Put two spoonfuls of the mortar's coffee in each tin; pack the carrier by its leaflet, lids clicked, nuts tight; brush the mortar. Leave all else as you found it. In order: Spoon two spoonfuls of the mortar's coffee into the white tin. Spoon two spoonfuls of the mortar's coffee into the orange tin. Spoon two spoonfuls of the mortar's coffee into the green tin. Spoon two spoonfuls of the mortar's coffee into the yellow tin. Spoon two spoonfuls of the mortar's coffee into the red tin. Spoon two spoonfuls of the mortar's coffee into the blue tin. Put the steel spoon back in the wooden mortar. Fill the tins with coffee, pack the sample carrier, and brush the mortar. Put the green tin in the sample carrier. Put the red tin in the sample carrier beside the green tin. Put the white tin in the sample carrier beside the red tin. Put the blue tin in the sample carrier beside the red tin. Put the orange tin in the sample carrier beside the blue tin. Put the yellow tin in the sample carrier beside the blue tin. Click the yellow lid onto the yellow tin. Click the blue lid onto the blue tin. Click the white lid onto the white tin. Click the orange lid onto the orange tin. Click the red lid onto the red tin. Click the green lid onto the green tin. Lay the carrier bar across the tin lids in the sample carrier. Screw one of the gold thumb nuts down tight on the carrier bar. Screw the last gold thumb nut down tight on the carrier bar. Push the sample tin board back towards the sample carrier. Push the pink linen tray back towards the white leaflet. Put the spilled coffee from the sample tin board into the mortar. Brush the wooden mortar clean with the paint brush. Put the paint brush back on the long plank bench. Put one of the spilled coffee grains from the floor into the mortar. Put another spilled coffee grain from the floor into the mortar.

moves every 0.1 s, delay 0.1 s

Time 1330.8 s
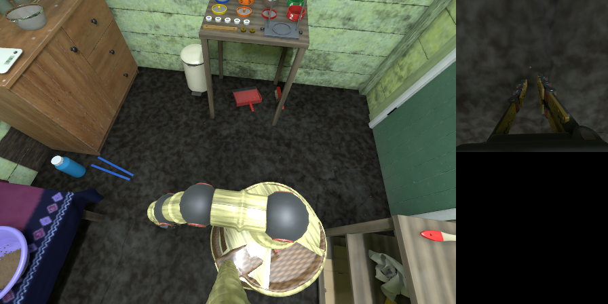C564 R415852284500600500481500402024e454686277 E475564

R510539502
R509534501
R504522501
R499513501
R500510500
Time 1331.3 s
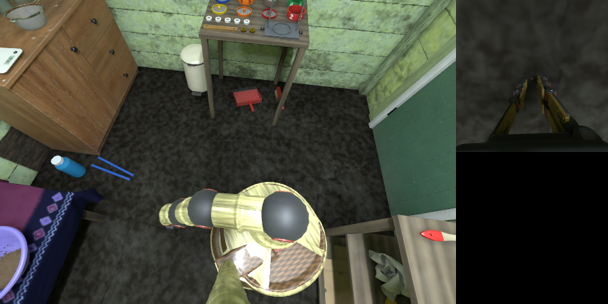C564 R418868284500600500481500402024e462704277 E475564

R500505500
hold
hold
R501501500500500501490
R501501500500500501490
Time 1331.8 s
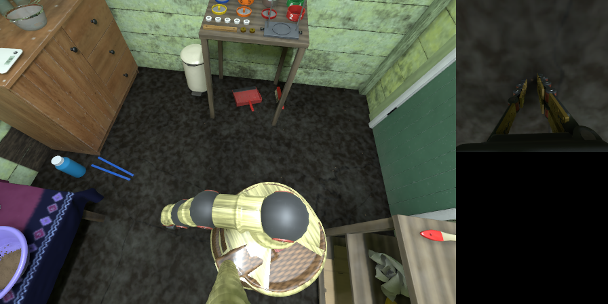C564 R418869285500600500481500402024e462705277 E475564

R500501500500500500490
hold
hold
R501501499500500501486
hold
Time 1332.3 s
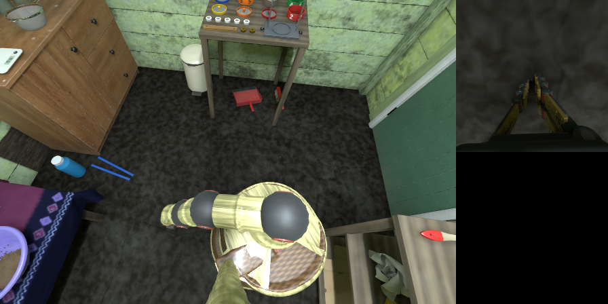C564 R418869285500600500481500402012e463706277 E475564

R502500500500500500500
hold
R501499500
R501498500
R501492500
R501483501
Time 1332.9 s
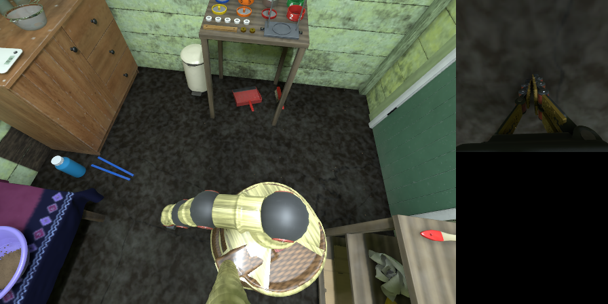C564 R418869284500600500481500402004e462705277 E475564

R501470508500502500500
R504464518500504500500
R510475536500508500500
R518491553500513499500
R524499561500515499500
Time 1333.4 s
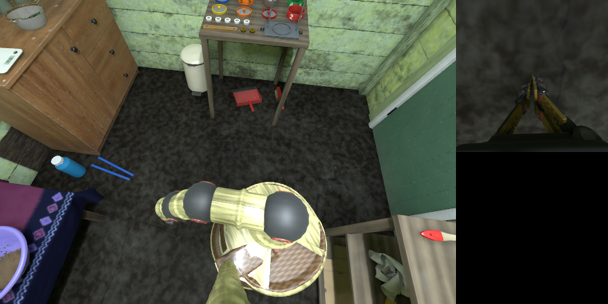C564 R422857296499600500472500404004e459690289 E475564

R525499561500515500500
R529498559500515500500
R532498558501514499500
R535498556501514499500e525504537
R538499554501515500500
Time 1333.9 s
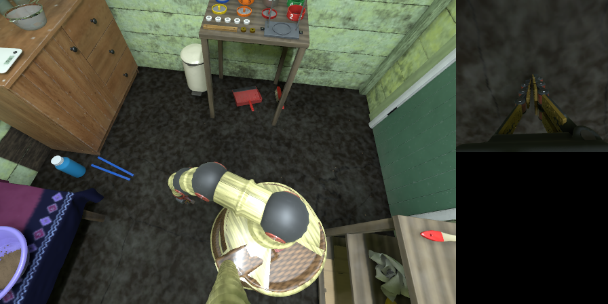C564 R437858327500600499447499415004e469690311 E475564

R542499551501515500500
R545499548501515499500
R547498546501515499500
R549499545501515499500
R553499541501515499500
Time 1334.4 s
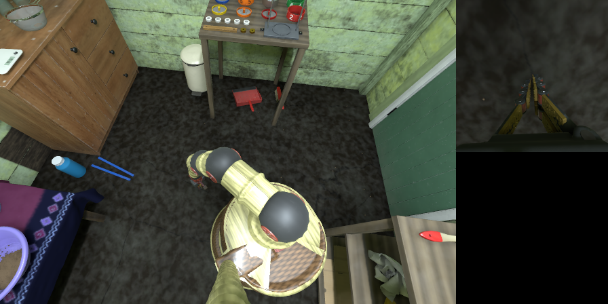C564 R460858353499600499425499434004e486690330 E475564

R555499538501515500500
R556499535501515500500
R558499532501514499500
R560498528501514499500
R561498525500515499500
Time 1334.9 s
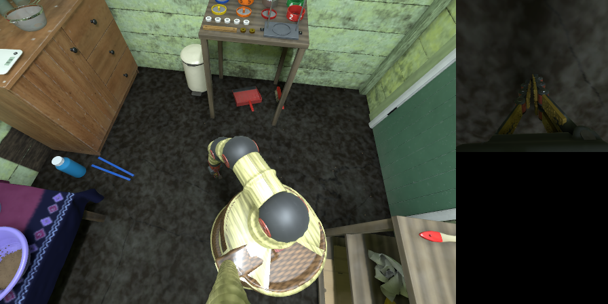C564 R490859372499600500410499456004e507690343 E475564

R563499521500515499500
R564499519501515499500
R565499514501515499500
R565499511500515499500
R566499507500515499500
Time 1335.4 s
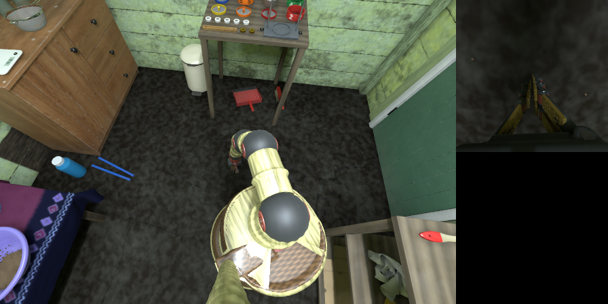C564 R524859382498600500401498483004e531690350 E475564

R565499504500515498500
R560499500500514498500
R553498498500512499500
R539498497500509499500
R524499497500505499500
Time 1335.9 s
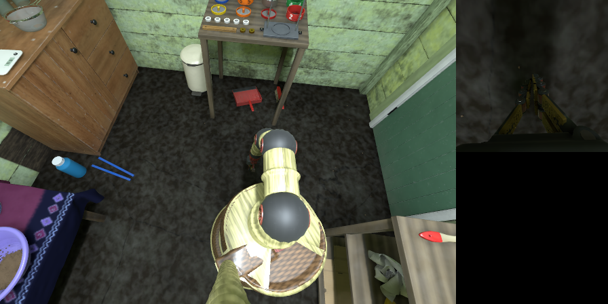C564 R555859383498600500400498508004e552690351 E475564

R511499498500502498500
hold
hold
hold
hold
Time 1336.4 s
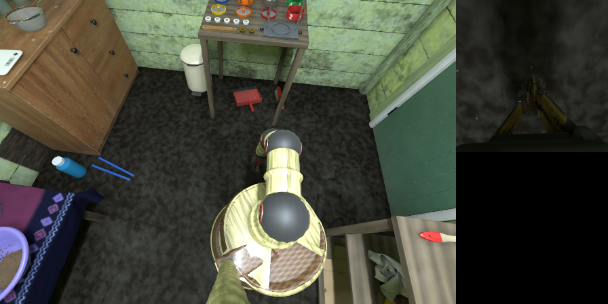C564 R559859382500600500401500511004e553690350 E475564

hold
hold
R498506498
R496514496
R495519494
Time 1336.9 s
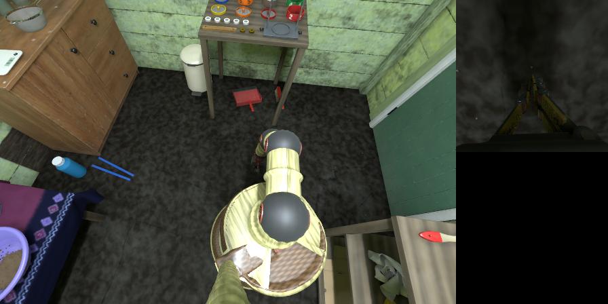C564 R558861382500600499401500511004e553694349 E475564

R496520496
R497518497e498523492
R499512499
R500505500
hold
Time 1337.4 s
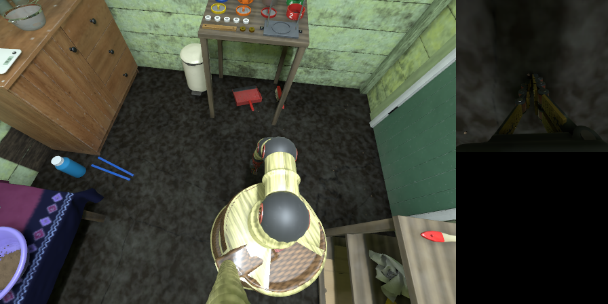C564 R557869380500600499401500511004e552701346 E475564

hold
hold
R500499500500500500524
hold
hold
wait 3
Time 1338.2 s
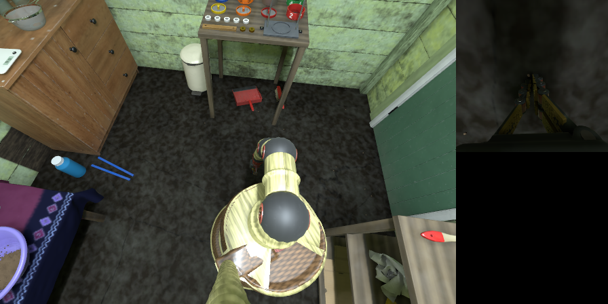C564 R557869380500600499401500511007e552701346 E475564

R500500500
hold
hold
hold
R500499500
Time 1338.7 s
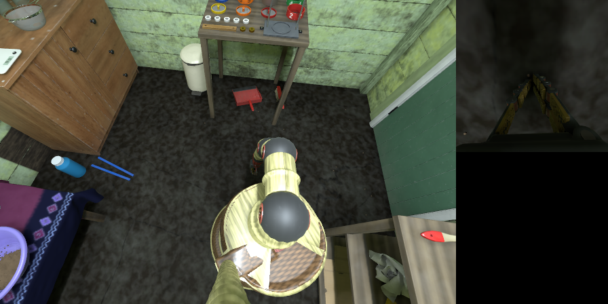C564 R557869380500600499401500511025e552701346 E475564

R500496500
R500495498
R501495491
R502498487
R502502494
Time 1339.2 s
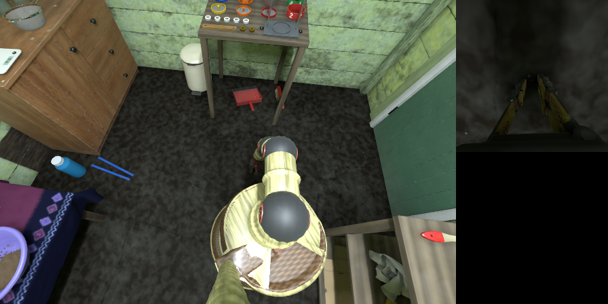C564 R557868377500600499401500511028e552699346 E475564

R501504498
hold
R500502499
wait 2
R500499499
R500497499500499500500
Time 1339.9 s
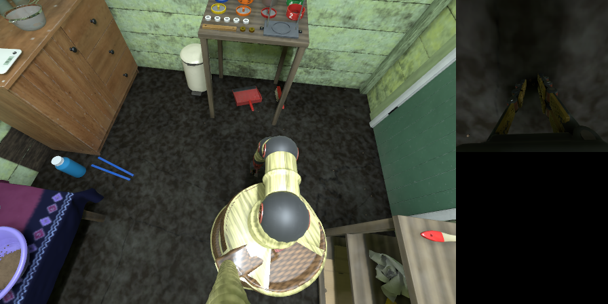C564 R558869377500600500401500511028e552700346 E475564

R500496499500493500500
R500496499501487500500
R500497500501484500500
R500499499500485500500
R501501500500491500500
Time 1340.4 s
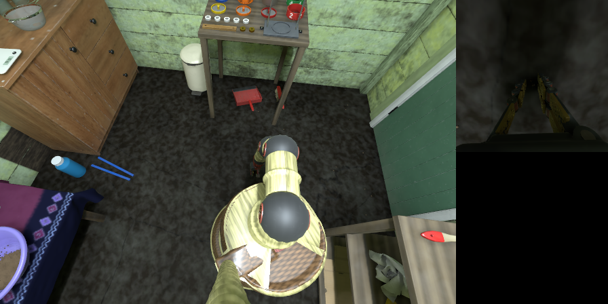C564 R557868377500600500401500489028e553699346 E475564

R500503500
R500502500
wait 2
R500502500500500500490
R500502500500500500490
R500502500501500500490
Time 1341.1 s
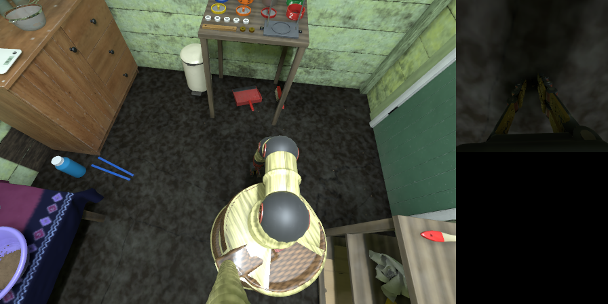C564 R558869377500600500401500487028e553700346 E475564

hold
hold
hold
R499501500500500500484
hold
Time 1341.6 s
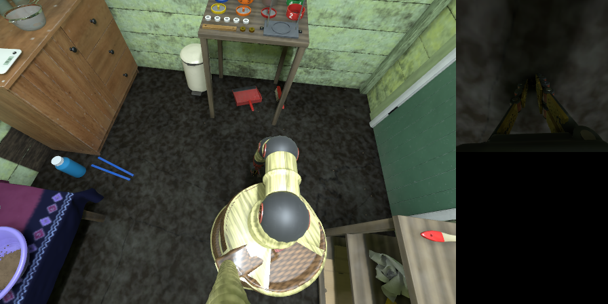C564 R558869377500600500401500487018e553700346 E475564

hold
hold
R500501499
hold
hold
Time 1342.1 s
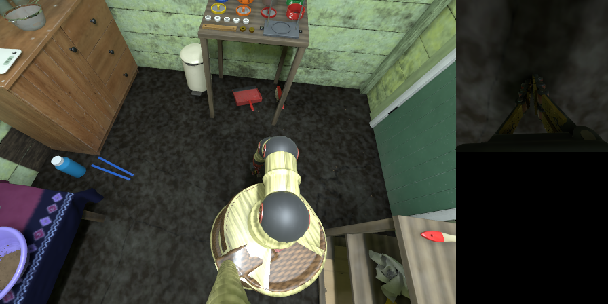C564 R558869377500600500401500486002e552700345 E475564

hold
R500495499
R500488498
R500474495
R499460489500501500500
R499451484500502500500
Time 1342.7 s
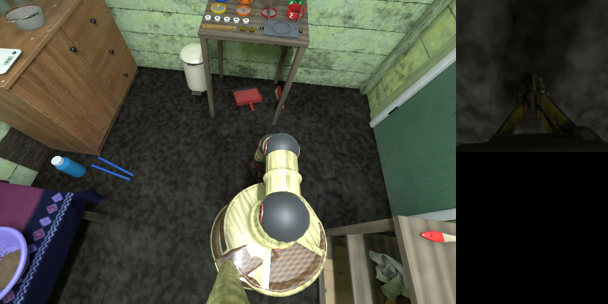C564 R557862375500600500401500487002e553688350 E475564

R498447481
R498448480499502501500
R499453483499503501500
R501457485
R502456487499502500500
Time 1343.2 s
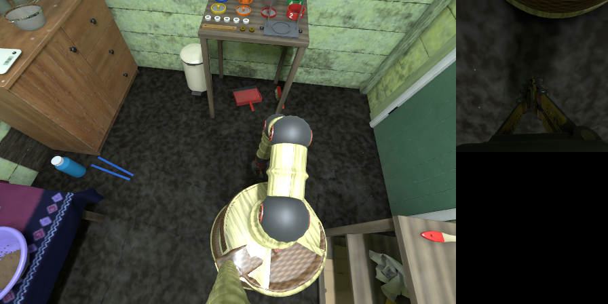C564 R557836366500600501400500490002e554660350 E475564

R507449489499505500500
R512442491499507501500
R518439493499508501500
R523439493500509500500
R526440493499511500500
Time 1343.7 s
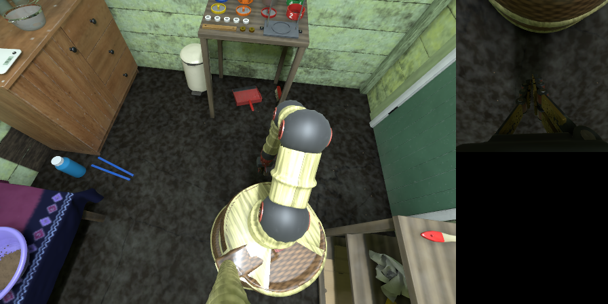C564 R562810361500600501400500500002e558637346 E475564

R528441492499512500500
R531441491499513500500
R532442489499513501500
R534444487499513501500
R535445485499514500500
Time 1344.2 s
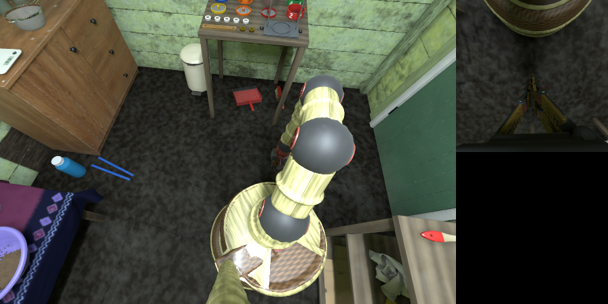C564 R579775357499600501403499524002e573600338 E475564

R536446484499514500500
R536446482499514500500
R536447480498514500500
R536448479498514500500
R536448477499514500500
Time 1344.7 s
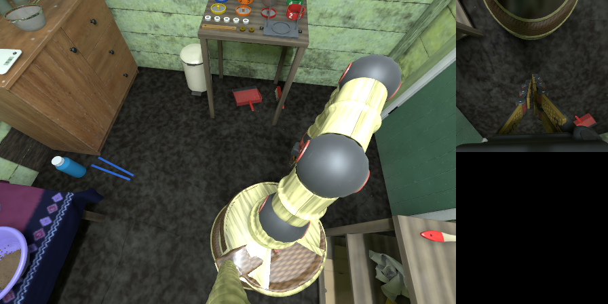C564 R598746348499600501412499548002e582574321 E475564

R535448475499514499500
R535449473499514499500
R534450471498514500500
R533450469498513500500
R533450468499513500500
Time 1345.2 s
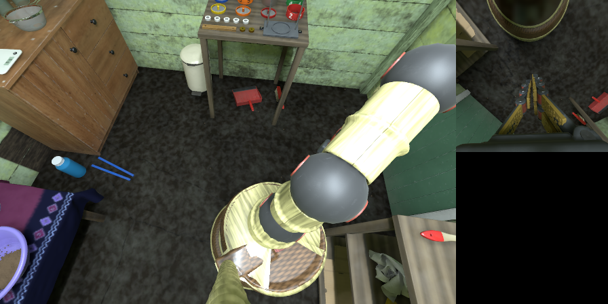C564 R615722335499600501426499567002e582559304 E475564

R531451466499513500500
R530452464498513500500
R528452462498513500500
R527452460499513500500
R525453458499513500500
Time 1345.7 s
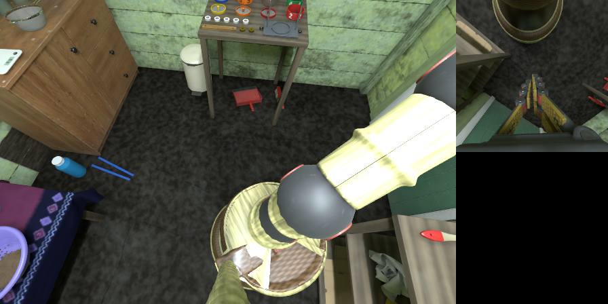C564 R633694315499600501446499584002e573543281 E475564

R524453457498513500500
R522452458498513500500
R522451460499513500500
R524450461499512500500
R527451462498512500500
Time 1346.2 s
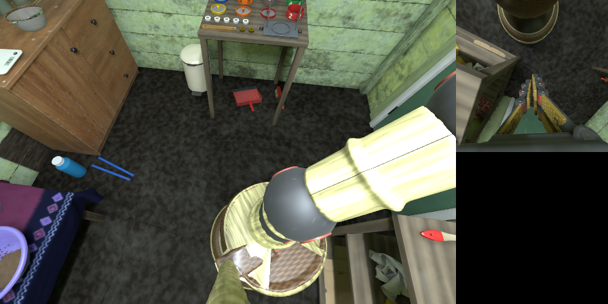C564 R645668293500600502467498595002e564536271 E475564

R530453463498512500500
R533455463499511500500
R536458461499511500500
R539461460499511500500
R540464460499510500500
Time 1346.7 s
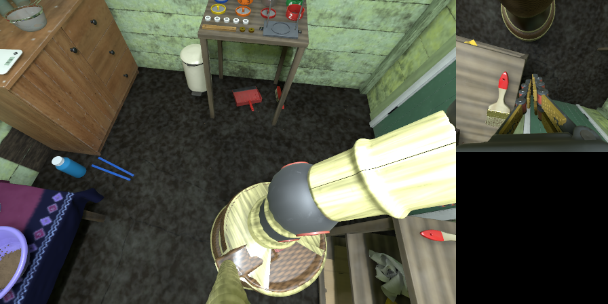C564 R660647275500600501486499599002e566534267 E475564

R541467459499510500500
R541471457499510500500
R542474455499510500500
R542478453499509499500
R542482452499509499500
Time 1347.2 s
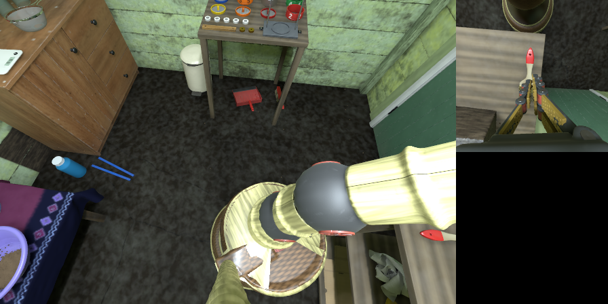C564 R682631252499600501505499600002e582537261 E475564

R541486451499509499500
R541490450498508499500
R539494449498508495500
R538497448497508491500
R536497447497507489500
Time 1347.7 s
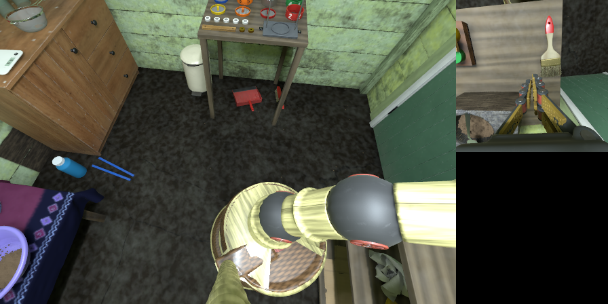C564 R706625222503600500522499598002e604550248 E475564

R535497447496507488500
R535498446496507488500
R534498446495507488500
R533498446495506487500
R532498447495506487500
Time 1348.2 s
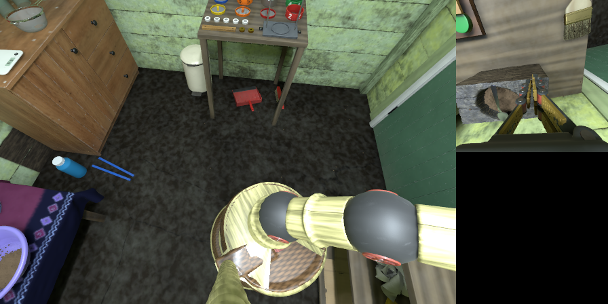C564 R725625194522597492534500594002e613560237 E475564

R531500450495505488500
R528503458495504490500
R521506472496503492500
R513505486497501494500
R505502495
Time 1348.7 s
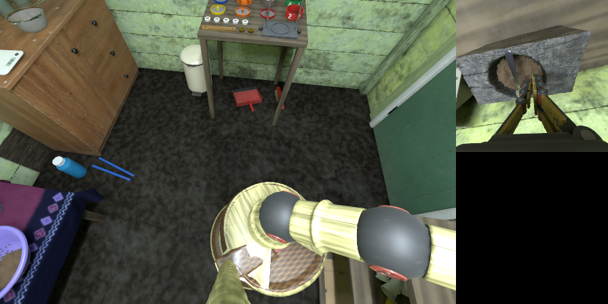C564 R739627173536592485540500591002e619570230 E475564

hold
hold
hold
hold
hold
R498498501
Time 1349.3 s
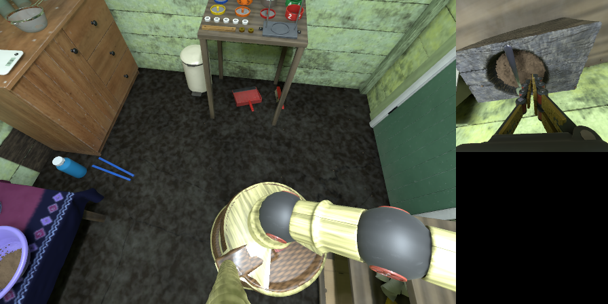C564 R741628172538591483540500592002e619570229 E475564

hold
hold
R498498501
hold
hold
R499498501500500500522
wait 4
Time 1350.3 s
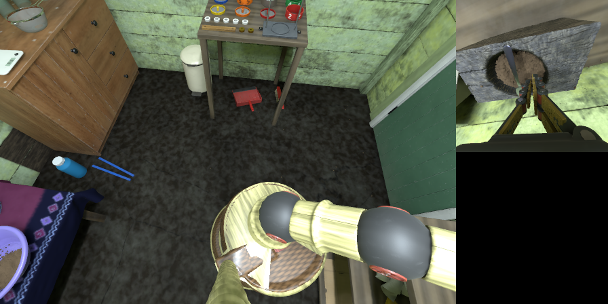C564 R741629172538591483540500592002e619570229 E475564

hold
hold
hold
hold
hold
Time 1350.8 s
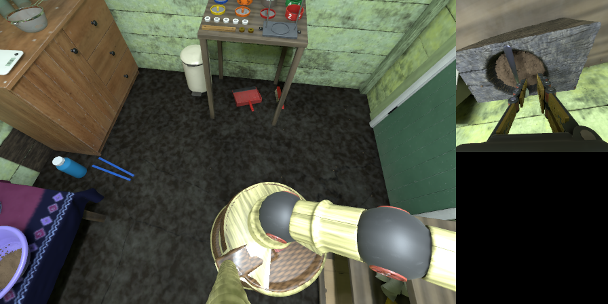C564 R741628172538591483540500592024e619570229 E475564

R495492504500500501500
R492488510501500502500
R488488526502498504500
R484493542502495506500
R482495554502494507500
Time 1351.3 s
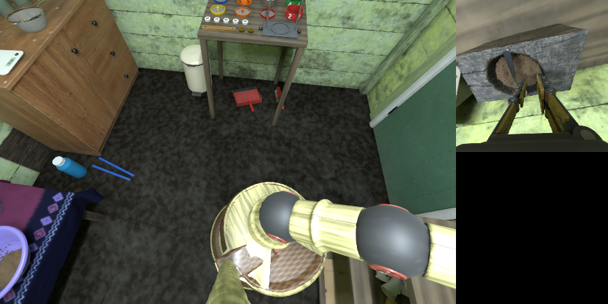C564 R737625180534593486538500592024e617565234 E475564

R480497560503493508500
R479498561504492509500
R479499560503492509500
R477501560503492509500
R475504560503492509500
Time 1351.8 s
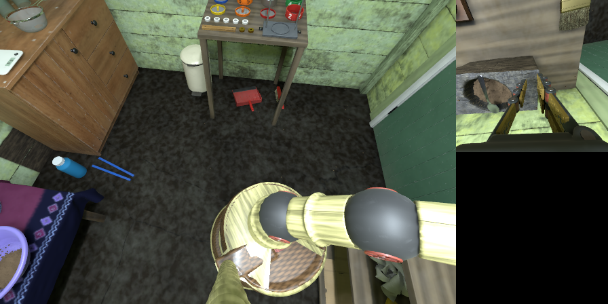C564 R729625208523597493527501596024e612557244 E475564

R474509558502492509500
R473515557502492509500
R473520555502492508500
R472523553502492508500
R470527551502492508500
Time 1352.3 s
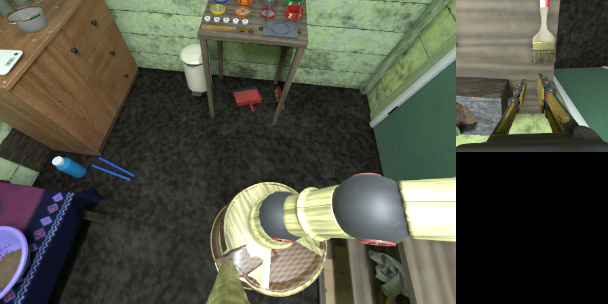C564 R714633242508600498510501599024e605550258 E475564

R470530549501491507500
R469532547501491504500
R468532546501492502500
R467534543501492501500
R468536541501492500500
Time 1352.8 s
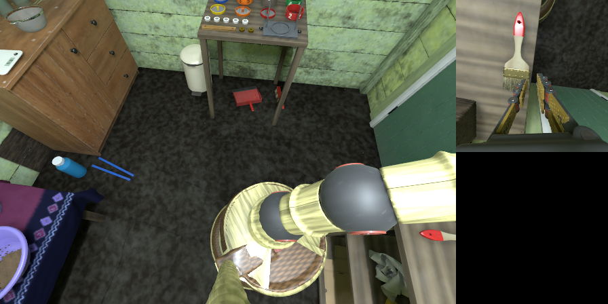C564 R698651267500600500494500600024e598547267 E475564

R467538540501492500500
R467538539500492500500
R466539538500492500500
R466539537501491500500
R464538537501490500500
